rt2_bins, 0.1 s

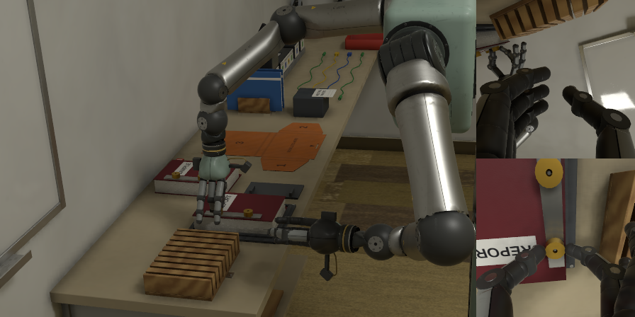R 572 -25 75, 0 6 -100, -2 100 6, 21, tips 0 -21 144, 23 83 142, 0 18 146, -23 85 142. L 356 200 138, 98 -18 -7, 19 91 37, 15, tips 0 18 144, 23 -15 146, 0 -15 146, -23 -15 146. Base. Camera -30 1720 956, 27 -89 -38, -96 -27 -6

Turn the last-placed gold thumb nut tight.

0 128 128 128 128 127 161 211 128 127 128 128 136 123 128 127 129 128 135 123 128 128 128 128 128 128 225 128 128 128 128 128 128 128 128 128 128 128 128 128 128 128
